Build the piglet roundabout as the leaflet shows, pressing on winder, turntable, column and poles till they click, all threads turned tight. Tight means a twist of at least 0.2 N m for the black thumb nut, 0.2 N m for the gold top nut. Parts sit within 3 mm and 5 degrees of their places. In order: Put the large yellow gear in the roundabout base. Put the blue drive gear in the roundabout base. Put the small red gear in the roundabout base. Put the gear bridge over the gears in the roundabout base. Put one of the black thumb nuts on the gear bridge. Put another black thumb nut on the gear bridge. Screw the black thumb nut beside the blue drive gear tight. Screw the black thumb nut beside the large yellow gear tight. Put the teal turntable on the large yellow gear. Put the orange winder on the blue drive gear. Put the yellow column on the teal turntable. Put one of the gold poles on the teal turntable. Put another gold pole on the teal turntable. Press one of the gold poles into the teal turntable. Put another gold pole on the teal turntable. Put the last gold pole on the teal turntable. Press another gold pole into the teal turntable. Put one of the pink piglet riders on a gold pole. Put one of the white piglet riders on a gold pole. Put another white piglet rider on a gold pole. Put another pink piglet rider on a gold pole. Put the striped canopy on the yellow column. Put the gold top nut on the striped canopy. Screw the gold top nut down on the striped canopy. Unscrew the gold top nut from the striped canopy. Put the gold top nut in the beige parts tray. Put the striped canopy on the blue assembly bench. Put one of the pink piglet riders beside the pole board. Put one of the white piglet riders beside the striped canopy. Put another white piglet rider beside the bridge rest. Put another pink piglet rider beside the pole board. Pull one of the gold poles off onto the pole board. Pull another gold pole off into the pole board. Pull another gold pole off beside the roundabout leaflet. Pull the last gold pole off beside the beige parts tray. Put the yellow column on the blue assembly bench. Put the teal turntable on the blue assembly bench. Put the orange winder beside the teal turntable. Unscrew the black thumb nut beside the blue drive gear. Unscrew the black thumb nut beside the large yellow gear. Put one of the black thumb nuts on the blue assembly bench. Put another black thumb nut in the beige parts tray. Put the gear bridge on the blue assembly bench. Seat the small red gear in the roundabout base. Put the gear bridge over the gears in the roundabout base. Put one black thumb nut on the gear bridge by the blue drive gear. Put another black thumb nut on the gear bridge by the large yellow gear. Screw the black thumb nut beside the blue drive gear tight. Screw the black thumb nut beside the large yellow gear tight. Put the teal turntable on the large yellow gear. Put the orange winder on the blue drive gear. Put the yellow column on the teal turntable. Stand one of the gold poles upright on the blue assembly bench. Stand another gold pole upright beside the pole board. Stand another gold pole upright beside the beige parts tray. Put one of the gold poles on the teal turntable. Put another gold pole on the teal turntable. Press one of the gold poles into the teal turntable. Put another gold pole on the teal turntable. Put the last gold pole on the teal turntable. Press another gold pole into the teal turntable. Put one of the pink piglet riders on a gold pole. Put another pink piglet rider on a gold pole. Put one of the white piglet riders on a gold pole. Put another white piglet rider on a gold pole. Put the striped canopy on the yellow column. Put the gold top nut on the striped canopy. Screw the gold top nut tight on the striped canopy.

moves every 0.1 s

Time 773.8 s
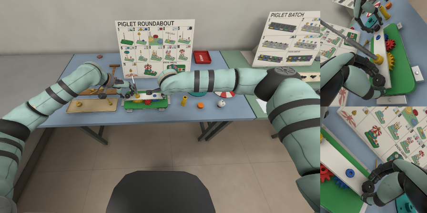C557 R504615344500600500503500600031t512518604i520560605m506561605e575555301 L457616342499600500412500452031t512483604i520439605m505439605e390578276 E501546

Ri500501500
hold
L501498499500500500500
R501499499
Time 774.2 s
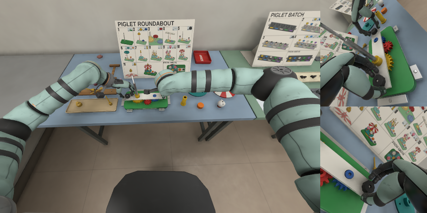C557 R504615344500600500506500600031t512517604i520561605m506561605e573555301 L457616342500600501410500456031t512483604i520439605m505439605e390578277 E501546

hold
R502499499
hold
hold
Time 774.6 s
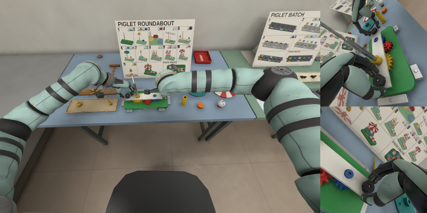C557 R504616344500600500506500600031t512517604i520561605m506561605e574555301 L457616342500600500410500456031t512483604i520439605m505439605e390578277 E501546

Rm500499500 Lm500501500
R500498499t500505500i500496500m500495500 Lt500495500i500505500m500505500
hold
Rm500495500 Li500505500m500505500
R500498499500497500500t500504500i500496500m500496500 L501498499499496500500t500499500i500501500m500501500
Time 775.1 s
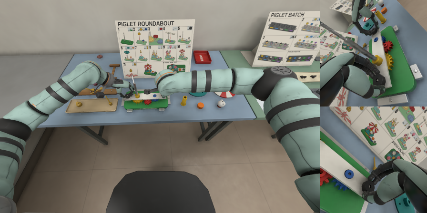C557 R504615344500600500506500600024t512521604i520558605m506557606e574555301 L457616342500600500410500456023t512479605i520444605m505443605e390578277 E501546

R500499499499478500500t500499500i500501500m500499499 L501498499499477500500t501495499i500501499m500502499e497502496
R501499498499457501500t501504499i500499500m499498499 L501498499500457501500t501490498i499504499m500504498
R502498498500448501500t501509498i499498499m499496498e530498491 L501498498501448501500t502487496i499505498m500506497e501507497
R501498498500446501500t501513497i499495499m500493498 L501498498501447500500i499505499
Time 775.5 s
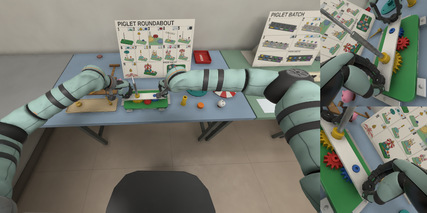C557 R504615344501600499454501589021t513523604i520557605m505557605e583555298 L457616342499600499446499416020t512477604i520444605m505444605e389579274 E501546

R501499499500447501500i499494499 L501497499501448500500t502488497i499507499m500507498
R501498500500450501500m500492497 L501497499501450500500
R500498500500450501500 L501497499501449501500i499507498
R500498499500449501500 L501498499500448501500
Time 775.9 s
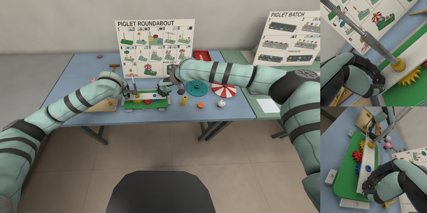C557 R504616344502600500405502531020t514524604i520556605m505556605e585556297 L457616342501600499522499402020t512477604i520445605m506444605e399585280 E501546

R500498498500464502500t499511497m500493498 L501497499500465501500
R499498498500485502500 L501497499501487502500
hold
hold
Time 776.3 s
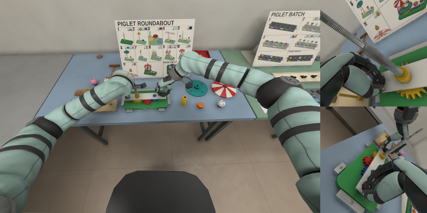C557 R504615344500600500400500499020t514523604i520556605m505555605e581561298 L457616342500600500551500414019t511477604i520445605m506444605e406587283 E501546

hold
hold
hold
Rt498512497 L500497498499499500500
Lt504488497
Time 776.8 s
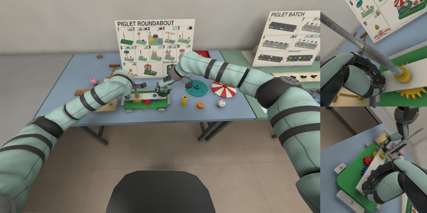C557 R504615344500600500400500499020t513523604i520556605m505555605e580561298 L457616342500600499552499414019t512477604i520445605m506444605e406587283 E501546

L500497498500500500500
hold
hold
R500498498500503500500t499508498i500498499m500497499 L501497499500503500500t501493498i499504499m500504498
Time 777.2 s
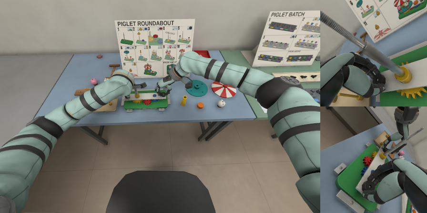C557 R504615344500600500400500500020t513523604i520555605m505555605e581561298 L457616342500600499551500414020t513477604i520445605m506444605e406587283 E501546

R500498499500509500500t500501500i500499500m500499500 L501497499500509500500t500499500i500501500m500501500
R500498499500526499500t500499500i500501500m500501500 L500497498500526500500t500501500i500499500m500499500
R501499499500543499500t501499500i500502500m500502500 L500498498500543499500t500501500i500499500m500498500
R501499498500548500500t501498500i500502500m500503500 L500498498500549499500t500502500i500498500m500498500
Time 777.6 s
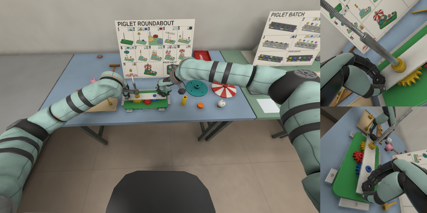C557 R504616344501600499411502545024t512521605i520557605m505557605e585555297 L457616342500600499506499400023t513478604i520443605m506442605e398584279 E501546

R500499497500548500500t501498500i500503500m500503500e501492501 L500498499500549500500t499503500i500498500m500498500
R500499498500549500500t500497500i500503500m500503500 L500499499500550499500t500503500i500497500m500497500
R500498500501552500500 L500498499500552499500
R500498500501553500500 L500498500500552499500i500499500
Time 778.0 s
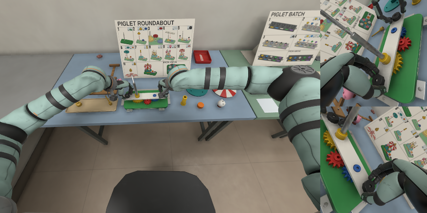C557 R504615344500600498467501594030t513518605i520560605m505561606e582553299 L457615341498600500435498424029t513481604i520440605m506439606e388578275 E501546

R500498499501551500500 L500498500500551499500t500501500
R500498499501535499500 L500497500500535498500
R501498499501514498500m501500500
Li500499500
